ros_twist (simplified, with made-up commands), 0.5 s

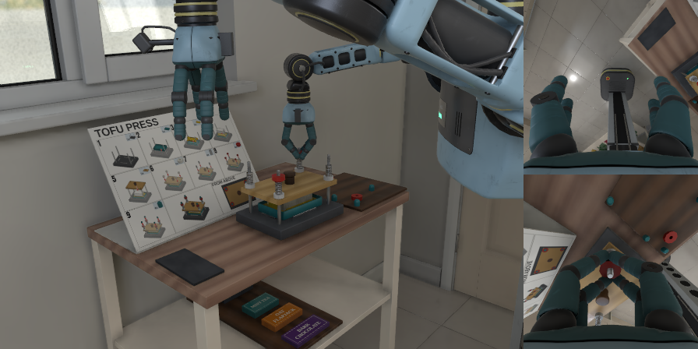R 375 -466 145, 0 0 -100, -100 3 0, 0, tips 19 -9 131, 19 5 129, -19 8 131, -19 -4 129. L 495 86 347, 0 0 -100, 0 -100 0, 112, tips 19 66 131, 19 -66 131, -19 -66 131, -19 66 131. Base. Camera 335 778 489, 11 -95 -31, -99 -10 -3

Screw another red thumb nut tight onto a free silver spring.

right_twist: {linear: {x: 0.000, y: 0.000, z: 0.000}, angular: {x: 0.00, y: 0.00, z: 0.00}}
right_gripper: {position: 0.022}
right_thumb: {thumb_x: 0.000, thumb_y: -0.031, thumb_z: 0.002}
right_index: {index_x: 0.000, index_y: 0.029, index_z: 0.002}
right_middle: {middle_x: 0.000, middle_y: 0.037, middle_z: 0.004}
right_ring: {ring_x: 0.000, ring_y: -0.028, ring_z: 0.002}
left_twist: {linear: {x: 0.000, y: 0.000, z: 0.000}, angular: {x: 0.00, y: 0.00, z: 0.00}}
left_gripper: {position: 0.112}
left_thumb: {thumb_x: 0.000, thumb_y: 0.000, thumb_z: 0.000}
left_index: {index_x: 0.000, index_y: 0.000, index_z: 0.000}
left_middle: {middle_x: 0.000, middle_y: 0.000, middle_z: 0.000}
left_ring: {ring_x: 0.000, ring_y: 0.000, ring_z: 0.000}
cmd_vel: {linear: {x: 0.000, y: 0.000}, angular: {z: 0.000}}
